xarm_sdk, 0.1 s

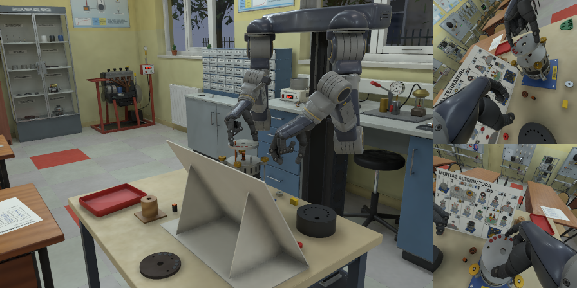R 406 69 1040, 5 41 -91, 99 -12 0, 54, tips 15 0 125, 16 93 126, 7 45 63, -10 43 56, -22 41 51. L 403 272 1023, 0 1 -100, -70 71 1, 34, tips 16 -22 124, 24 -71 126, 6 -71 125, -10 -40 66, -21 -39 60. Base. Camera 1138 953 1360, -55 -79 -28, -81 58 -3
right.set_servo_cartesian([405.8, 68.7, 1040.4, -180.0, -24.1, 83.0])
right.set_gripper_position(475)
right.move_thumb(14.7, 0.5, 125.1)
right.move_index(15.5, 93.2, 126.1)
right.move_middle(6.6, 45.0, 63.0)
right.move_ring(-10.4, 43.3, 56.2)
right.move_little(-21.9, 41.4, 50.8)
left.set_servo_cartesian([403.3, 271.9, 1023.1, 179.6, 0.2, -135.2])
left.set_gripper_position(299)
left.move_thumb(15.6, -22.2, 124.4)
left.move_index(23.7, -70.8, 125.5)
left.move_middle(6.3, -71.3, 125.0)
left.move_ring(-9.8, -40.1, 65.7)
left.move_little(-21.3, -39.2, 59.7)
base.move(0.0, 0.0, 0.0)

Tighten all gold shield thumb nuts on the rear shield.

right.set_servo_cartesian([405.1, 68.4, 1034.8, -180.0, -24.2, 83.0])
right.set_gripper_position(342)
right.move_thumb(15.9, 27.8, 124.2)
right.move_index(16.7, 65.3, 125.1)
right.move_middle(6.6, 45.0, 62.9)
right.move_ring(-10.8, 42.6, 56.9)
right.move_little(-21.5, 41.4, 50.7)
left.set_servo_cartesian([403.3, 271.8, 1023.1, 179.5, 0.2, -135.2])
left.move_thumb(15.4, -22.3, 124.4)
left.move_index(23.6, -71.0, 125.4)
left.move_ring(-9.9, -40.1, 65.4)
left.move_little(-20.9, -39.1, 58.9)
